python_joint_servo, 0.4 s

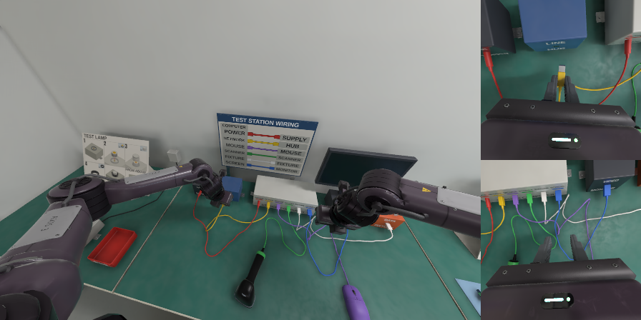R joints 103 52 -114 117 -65 -17 152, 494 -206 180, 35 0 -94, 0 -100 0, 36. L joints 68 46 -84 91 -60 -26 117, 565 193 81, 34 -6 -94, -17 -99 0, 13. Torso joints 787. Base. Camera 140 19 709, 76 17 -63, 22 -98 0
right.servo_j([1.806, 0.913, -1.986, 2.037, -1.135, -0.293, 2.646])
right.gripper.move(0.036)
left.servo_j([1.179, 0.794, -1.475, 1.587, -1.054, -0.450, 2.037])
left.gripper.move(0.013)
torso.move(0.787)
base.move(0.000, 0.000, 0.000)

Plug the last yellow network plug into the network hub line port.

right.servo_j([1.806, 0.914, -1.986, 2.040, -1.135, -0.294, 2.647])
left.servo_j([1.139, 0.680, -1.472, 1.404, -1.015, -0.502, 2.122])
left.gripper.move(0.000)
